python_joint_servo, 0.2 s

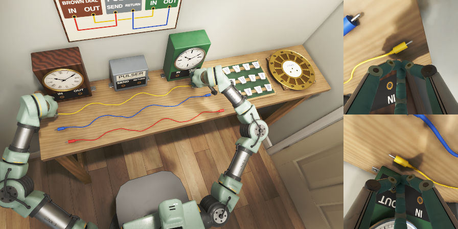R joints 117 47 -92 78 -123 100 90, 644 -341 41, 53 1 -85, -1 100 0, 0, tips 0 -8 147, 7 3 147, -7 3 147. L joints 113 43 -87 73 -128 110 85, 641 326 38, 44 0 -90, 0 100 0, 0, tips 0 9 147, 6 -3 147, -7 -3 147. Torso joints 57. Base. Camera 87 99 995, 37 -26 -89, -30 -94 14
right.servo_j([2.035, 0.816, -1.611, 1.364, -2.139, 1.739, 1.577])
right.gripper.move(0.000)
right.move_thumb(0.000, -0.008, 0.147)
right.move_index(0.007, 0.003, 0.147)
right.move_middle(-0.007, 0.003, 0.147)
left.servo_j([1.979, 0.744, -1.511, 1.277, -2.237, 1.924, 1.478])
left.gripper.move(0.000)
left.move_thumb(0.000, 0.009, 0.147)
left.move_index(0.006, -0.003, 0.147)
left.move_middle(-0.007, -0.003, 0.147)
torso.move(0.057)
base.move(0.000, 0.000, 0.000)

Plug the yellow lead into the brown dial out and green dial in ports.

right.servo_j([2.013, 0.808, -1.617, 1.351, -2.133, 1.740, 1.573])
right.move_thumb(0.000, -0.005, 0.145)
right.move_index(0.002, 0.000, 0.144)
right.move_middle(-0.002, 0.000, 0.144)
left.servo_j([1.946, 0.760, -1.501, 1.309, -2.239, 1.897, 1.503])
left.move_thumb(0.000, 0.005, 0.145)
left.move_index(0.002, -0.001, 0.144)
left.move_middle(-0.002, 0.000, 0.144)
